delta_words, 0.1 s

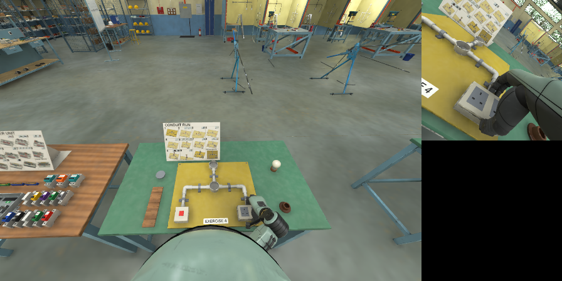R 230 844 280, -1 100 0, -2 0 100, 69, tips 19 12 149, 31 100 149, 8 100 149, -13 52 67. Base. Head 0 45. Camera 891, 0 71 71, 100 0 0

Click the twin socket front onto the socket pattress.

R left 1 up 2 tipaway 0 close 15t501525497i498488500m500488498r500500500 B500500500
